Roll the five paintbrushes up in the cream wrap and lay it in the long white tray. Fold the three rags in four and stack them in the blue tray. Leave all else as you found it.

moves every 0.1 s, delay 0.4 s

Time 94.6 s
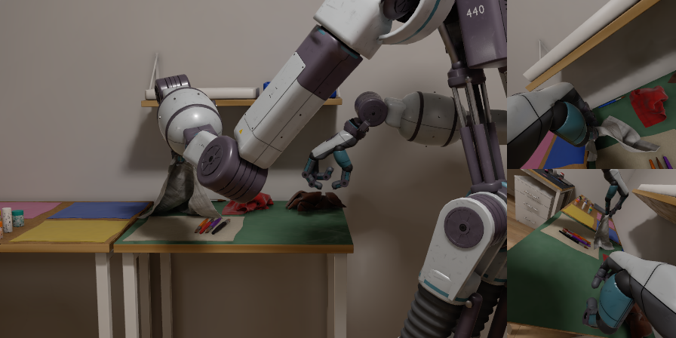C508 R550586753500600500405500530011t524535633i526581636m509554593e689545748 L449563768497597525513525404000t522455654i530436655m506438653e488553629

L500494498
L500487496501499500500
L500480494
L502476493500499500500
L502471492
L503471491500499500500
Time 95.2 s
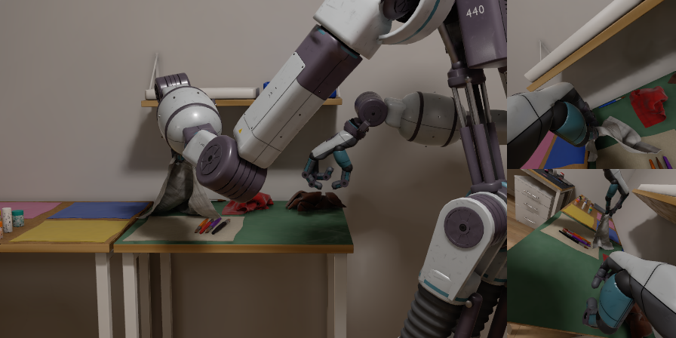C508 R550586753500600500405500530011t524535633i526581636m509554593e689545748 L449561768497597525513525404000t522455654i530436655m506438653e487553629

L503472490500498499500
L503472490500498499500
L505469490500497500500
L507468490500497500500
L510467490500496500500
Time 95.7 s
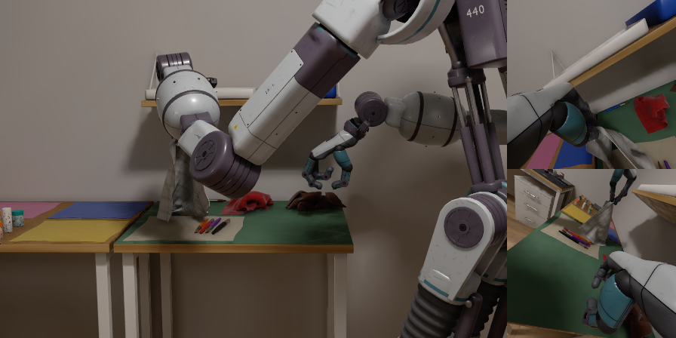C508 R550586753500600500405500530011t524535633i526581636m509554593e689545748 L449547763496596526515526405000t522455654i530436655m506438653e484551627

L512468489499496500500
L515473489499496500500
L516478489500496500500
L517486488500496499500
L518492488499497499500
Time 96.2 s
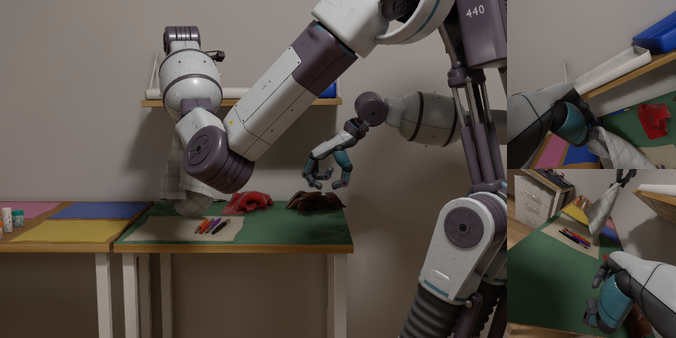C508 R550586753500600500405500530011t524535633i526581636m509554593e689545748 L453530758494596526521527406000t522455654i530436655m506438653e481548627

L520497488498497500500
L523499487498496500500
L527499486499496499500
L529498486499496499500
L530499486498496499500
